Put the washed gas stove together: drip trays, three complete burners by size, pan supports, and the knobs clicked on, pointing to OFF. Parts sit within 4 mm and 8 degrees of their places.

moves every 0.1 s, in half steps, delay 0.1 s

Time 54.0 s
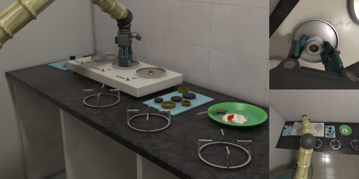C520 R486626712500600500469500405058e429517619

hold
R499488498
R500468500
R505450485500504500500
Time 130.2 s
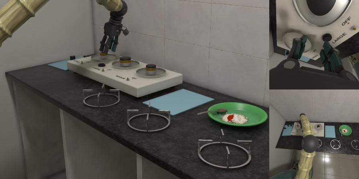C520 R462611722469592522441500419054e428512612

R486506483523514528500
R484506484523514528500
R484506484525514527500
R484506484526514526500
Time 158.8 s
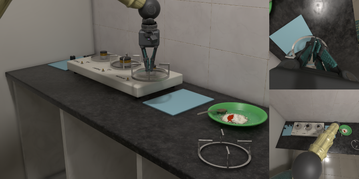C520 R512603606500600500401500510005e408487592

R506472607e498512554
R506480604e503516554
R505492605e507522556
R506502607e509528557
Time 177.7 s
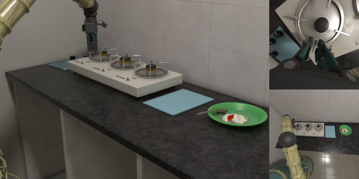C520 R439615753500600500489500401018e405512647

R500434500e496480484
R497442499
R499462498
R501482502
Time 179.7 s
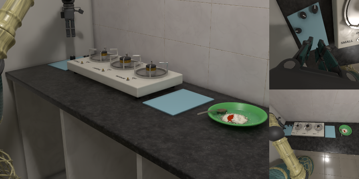C520 R404601785500600500514500401018e396507671

hold
hold
R512512505500500500530 B500500500
R528528512
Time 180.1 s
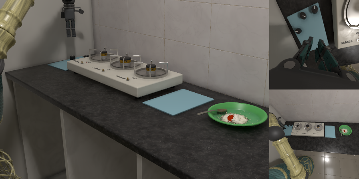C520 R405601785500600500514500401018e397507671

R547550522500502500500
R563564526
R570570529500502500500
R571570531500504500500
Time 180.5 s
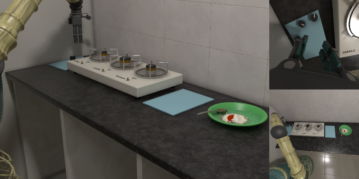C520 R416613790500600500513500401048e401515676

R572570533e538576534
R568568530502502499500e536574530
R554554522e524560523
R537536516
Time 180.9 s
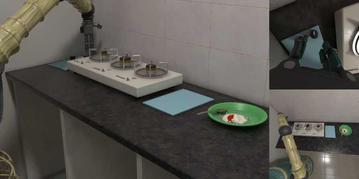C520 R429626796499600499511499401048e409531683

R517516509
hold
hold
hold
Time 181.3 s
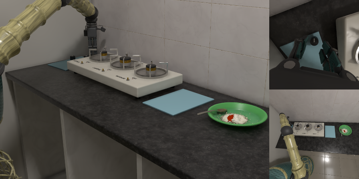C520 R434631798500600500511500401048e411537685

hold
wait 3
R498512501
R500524500
R500538500
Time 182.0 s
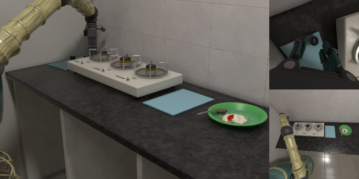C520 R434631798500600500511500401048e411537686

R503542501500502500500
R500540500
R500528500
R500514500
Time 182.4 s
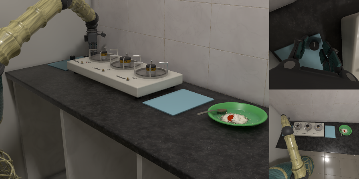C520 R434640798500600500510500400048e411541687

hold
R500500500
hold
R500500500500500500476
hold
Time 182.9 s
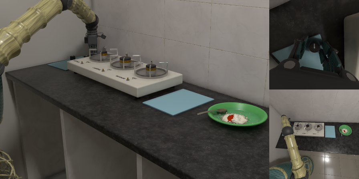C520 R434642798500600500510500400048e411542688

hold
hold
R499496498
R499478498
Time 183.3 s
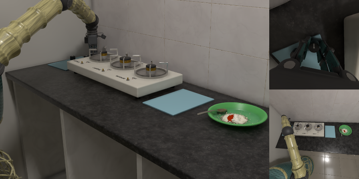C520 R434642798500600500510500400031e411542688

R500456496
R499430478500496500500e504448470
R498412455500494500500e509424451
R496404440500494500500e508410438
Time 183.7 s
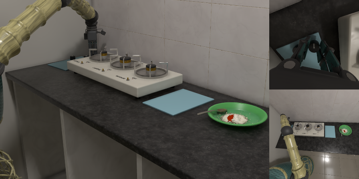C520 R434636797500600500510500401031e411536685

R496408433498494501500
R494414428498492501500
R493422423498492501500
R495434411498490501500
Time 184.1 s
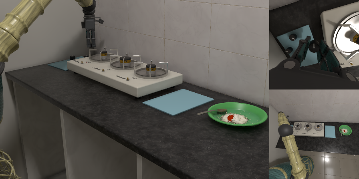C520 R433615782500600501516501401031e412517671

R494452400498490501500e516428410
R493474391498490501500
R494488388498488501500
R493500387498488501500
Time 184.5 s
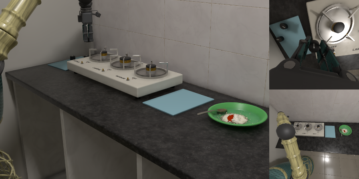C520 R432604762500600501523501403031e414500652

R492512389498488501500e517460417
R494538400498490501500e523478434
R497562417498492501500e522492458
R497560442498494501500e516500479
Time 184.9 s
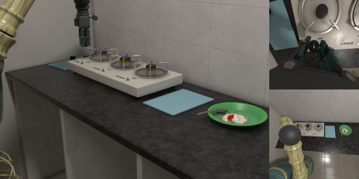C520 R430607739500600501531501405031e417492634

R495544464498496501500e510502490
R498522480e505502497
Re502500499
hold
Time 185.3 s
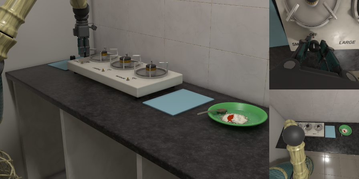C520 R429617730500600500534500406031e420492631

hold
R489502497
R482508492
R482516492499502498500
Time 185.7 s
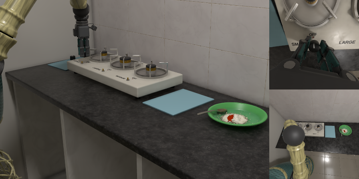C520 R429617730500600500534500406031e419491631

R487522494
R495526498
R499528498
R500530500
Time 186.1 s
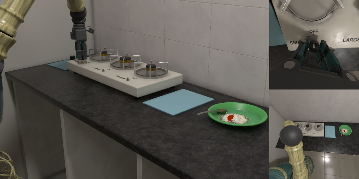C520 R426622728500600500533500406031e417491633

R500528500e510514510
R500526500e511512507
R500528500e509510511
R500530500e504510511
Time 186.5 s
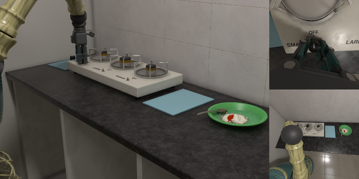C520 R426626728501600500533500406031e419493635

Re503510510
hold
hold
R500518500499504503504
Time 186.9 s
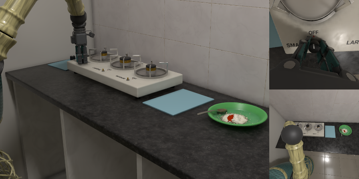C520 R426626728501600500533500406031e419493635

R500510500499506503500
R500502500500506500500
R498496501500506500500
R498494501500504500500
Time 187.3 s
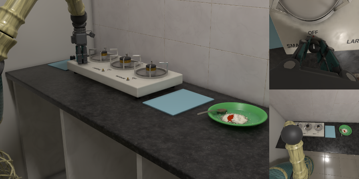C520 R426626728500600500530500405031e418493635

R500496500500502500500
hold
hold
R500486500
R500472500
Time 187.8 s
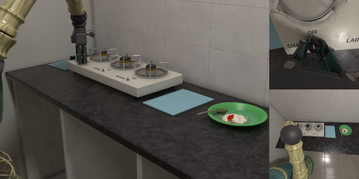C520 R426626728500600500529500404031e418493635

R501460502
R504460502
R513474506
R521488509
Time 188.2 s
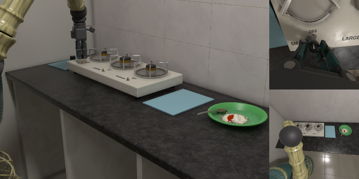C520 R427619729500600500529500404031e416490632

R516498507
R506500503
hold
hold
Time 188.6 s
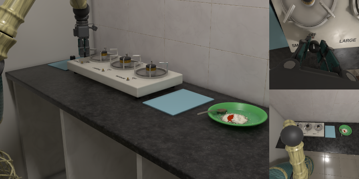C520 R430617730500600500529500404031e418491632

hold
hold
hold
R491504496
R482512492e500498500
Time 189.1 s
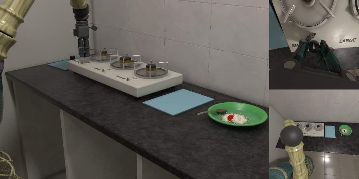C520 R429617730500600500529500404031e417491632

R482520492
R487524494
R494526497
R497526499
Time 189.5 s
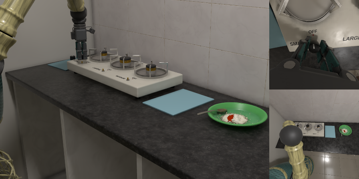C520 R426622728500600500529500404031e417491633

R500524500
R500524500
R498524501
R498524501
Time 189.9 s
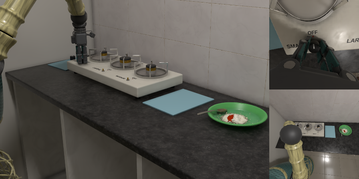C520 R426626728500600500529500404031e418493636

R500530500
R500536500
R500536500
R500530500
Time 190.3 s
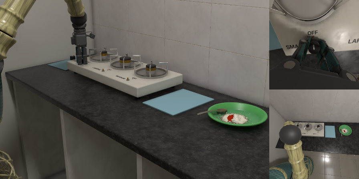C520 R426628728500600501528500404031e418493637

hold
hold
R500522500e509510504
R500514500e507508501
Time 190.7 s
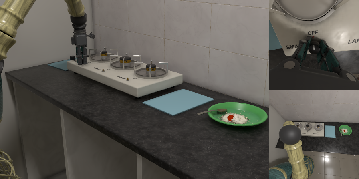C520 R426628728500600500528500404031e417493637

R500506500e504504500
R500498500e503500498
R500496500
hold
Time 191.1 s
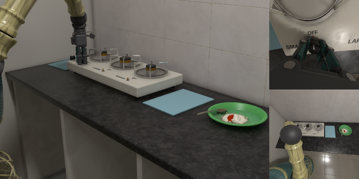C520 R426628728500600500528500404031e418493636

hold
R500496500498500501515
hold
hold
hold
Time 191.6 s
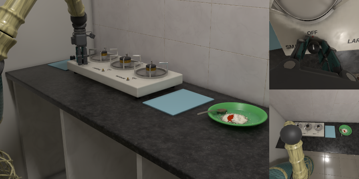C520 R426627728500600500528500404046e418493636

R498490501
R498468501
R495448515500498500500
R485436543500496500500
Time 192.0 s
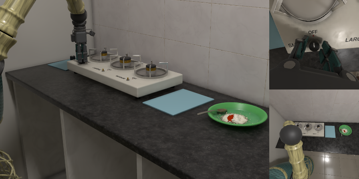C520 R426623729500600500529500404046e417492635

R476450576500492500503e488510532
R468478598500488500500e490528559
R465504605500488500500e490540579
R464520608500488500500e488548588
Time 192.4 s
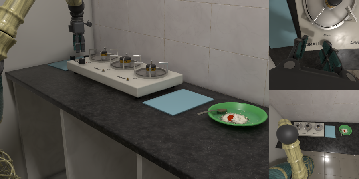C520 R421614745500600500535500406049e414493641

R463528606502488499500e485554587
R464532608502488499500
R465532605503488501500
R463532606503488501500
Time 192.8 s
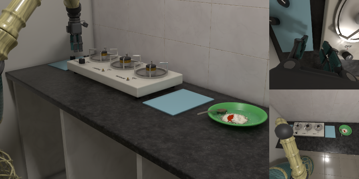C520 R413619768500600499543499410049e411505659

R465532605502488499500
R464532608502486499500e474582584
R463532609502486499500e478592579
R466532607503488501500e485604575
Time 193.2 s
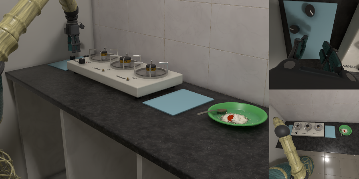C520 R406626791500600499552499414049e406521678

R469528591503490501500e490600563
R477522568502492499500e493584548
R487512542e497554527
R494504517502498499500
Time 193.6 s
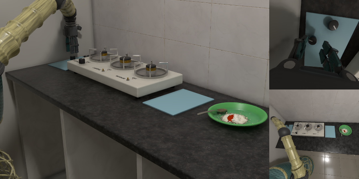C520 R400631809500600499557499418049e403542692

hold
R502500499
hold
R500506500
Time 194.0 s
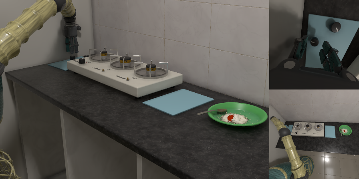C520 R400631810500600500558500418049e402545693

R500516500
R501528497
R501540497
R501540497
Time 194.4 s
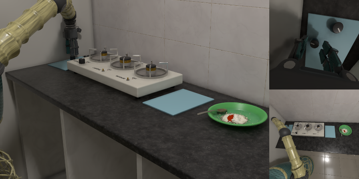C520 R400636810500600500558500418049e403546694

R499534498
R500520500
R500508500
hold
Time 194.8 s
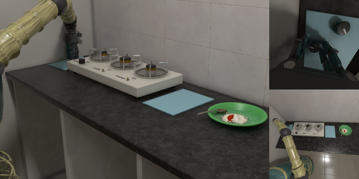C520 R400642809500600500558500418049e403549695

hold
R499500498500500500475
hold
hold
hold
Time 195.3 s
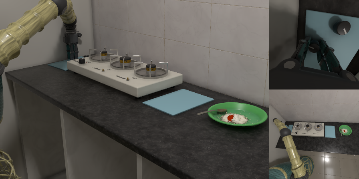C520 R400642809500600500558500418031e403549695

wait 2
R502488499
R502468499
R508448482500506500500e512462477
R522434453500516500500e530434455
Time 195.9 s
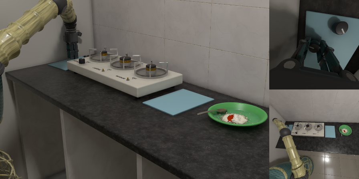C520 R400639809500600500558500418030e403547694

R536432429500522500500
R545436417498526501500
R543444414498528501500
R543446414498528501500e534420423
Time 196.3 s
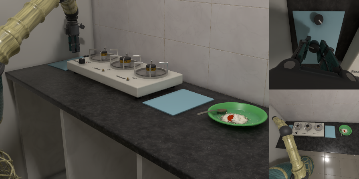C520 R406627798501600501547500412030e410530682

R544444411498530501500e532426419
R545444410498530501500e525430419
R544444411498530501500e518432418
R543444414498528501500e515436420
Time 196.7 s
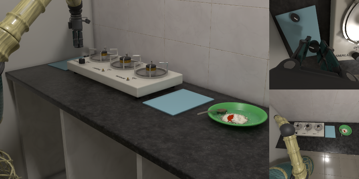C520 R416614777500600501525501403030e416513665

R545452410498528501500e514442419
R550466405497530499500e514446419
R549480403497532499500e513454421
R549494401498534501500
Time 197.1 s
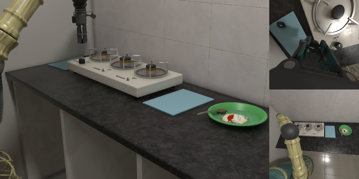C520 R426604758500600501504501400030e419500647

R550502398498534501500
R551502400498532501500e508468424
R549502401497532499500e509472426
R549504401497534499500
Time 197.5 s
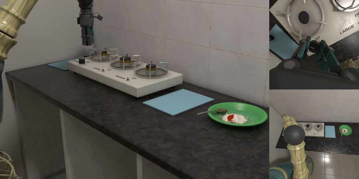C520 R436604737500600501479501402030e421492630

R549502401500532500500
R549502401500532500500e501476428
R550506402497532499500e501482433
R550516405497532499500e501486442
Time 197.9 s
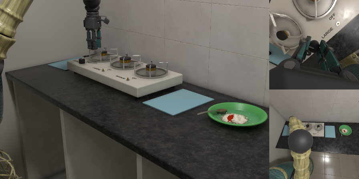C520 R445604718500600501459501409030e422486614

R547530409497530499500e502490451
R543546414500528500500e506494462
R536550426500524500500e507500475
R526540448499518498500e506502487
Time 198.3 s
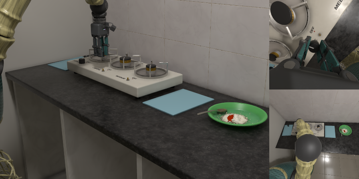C520 R457611695500600501437500422030e423484602

R513524470497510499500
R505510488
hold
hold
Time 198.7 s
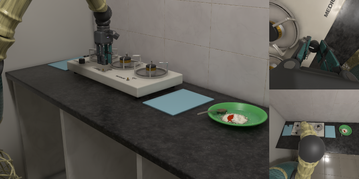C520 R461617687500600500430500428030e424485600

hold
R491502508
R484506512
R484516512
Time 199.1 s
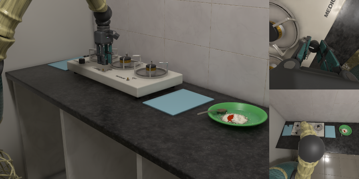C520 R461617687500600500430500428030e424485601

R487522510
R494528506
R498528501
R500528500
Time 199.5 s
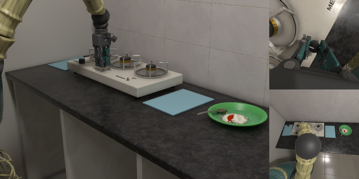C520 R458622689500600500431500428030e424485605

R500526500e510510510
R498526501e510510510
R498526501e509510511
R498528501e507508512
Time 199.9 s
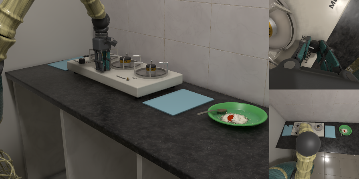C520 R458626689500600500430500428030e425487607

R500526500500500500504e508508509
Re508508509
hold
hold
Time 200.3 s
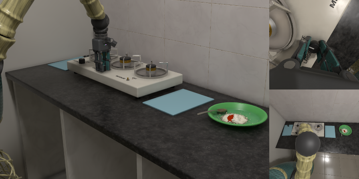C520 R458627689501600501430501428030e425487608

hold
R500514500
R500508500
R500502500
R500496500
